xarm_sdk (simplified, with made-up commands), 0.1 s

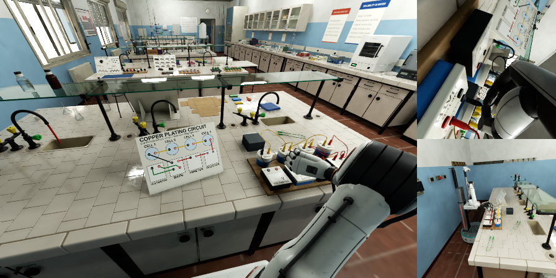R 553 -432 1021, 89 -32 -33, 34 94 1, 0, tips 24 56 155, 26 76 158, 9 61 105, -14 57 94, -30 55 84. Base. Camera 27 138 1599, 80 -15 -58, -18 -98 0
arm.set_servo_cartesian([552.9, -431.9, 1020.6, 178.3, 71.0, 158.4])
arm.set_gripper_position(0)
arm.move_thumb(23.9, 56.1, 155.1)
arm.move_index(26.4, 76.4, 157.7)
arm.move_middle(9.3, 61.2, 105.2)
arm.move_ring(-13.9, 56.7, 93.6)
arm.move_little(-29.9, 55.3, 84.5)
base.move(0.0, 0.0, 0.0)

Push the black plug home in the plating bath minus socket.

arm.set_servo_cartesian([552.4, -431.6, 1014.9, 178.3, 71.0, 158.3])
arm.move_thumb(24.2, 59.7, 154.9)
arm.move_index(27.4, 70.4, 155.7)
arm.move_middle(9.2, 61.4, 105.6)
arm.move_ring(-14.1, 56.6, 93.8)
arm.move_little(-29.5, 55.3, 84.4)
base.move(0.0, 0.1, 0.0)
